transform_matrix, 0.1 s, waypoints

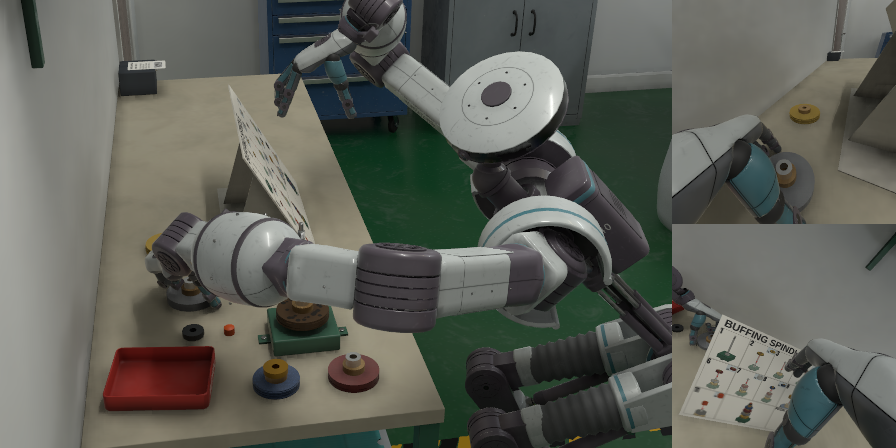R 590 -119 287, 0 0 -100, 100 0 0, 119, tips 21 -14 152, 30 130 154, 6 130 154. L 807 182 21, -21 -36 -91, -86 50 0, 73, tips 21 5 153, 21 -121 154, 8 -55 85. Camera 388 1635 961, 8 -88 -47, -100 -9 0
right matrix: 0.000 1.000 0.002 0.590 1.000 0.000 0.001 -0.119 0.001 0.002 -1.000 0.287; gripper: 0.119; thumb: 0.021 -0.014 0.152; index: 0.030 0.130 0.154; middle: 0.006 0.130 0.154
left matrix: -0.455 -0.864 -0.215 0.807 -0.783 0.503 -0.365 0.182 0.423 0.002 -0.906 0.021; gripper: 0.073; thumb: 0.021 0.005 0.153; index: 0.021 -0.121 0.154; middle: 0.008 -0.055 0.085

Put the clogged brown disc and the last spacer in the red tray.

right matrix: 0.000 1.000 0.000 0.590 1.000 0.000 0.001 -0.119 0.001 0.000 -1.000 0.287; thumb: 0.021 -0.013 0.152
left matrix: -0.456 -0.863 -0.217 0.803 -0.784 0.505 -0.361 0.184 0.421 0.006 -0.907 0.042; gripper: 0.072; thumb: 0.022 0.005 0.153; index: 0.021 -0.120 0.154; middle: 0.008 -0.055 0.092
